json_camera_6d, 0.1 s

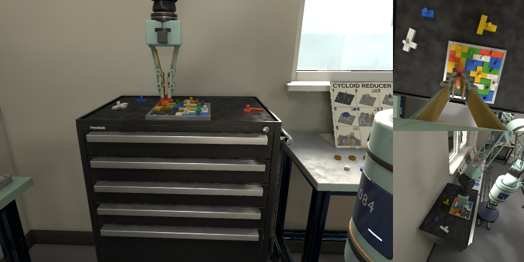R -112 -146 930, -1 95 32, 100 2 -2, 11. Base. Camera 232, 0 -95 -31
{"arm": {"position": [-0.112, -0.146, 0.930], "rotation": [0.025, -0.318, 0.948, 1.000, 0.019, -0.020], "gripper": 0.011}, "base": [0.000, 0.000, 0.000]}

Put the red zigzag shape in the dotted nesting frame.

{"arm": {"position": [-0.087, -0.136, 0.907], "rotation": [0.293, -0.292, 0.911, 0.956, 0.088, -0.279], "gripper": 0.000}, "base": [0.000, 0.000, 0.000]}
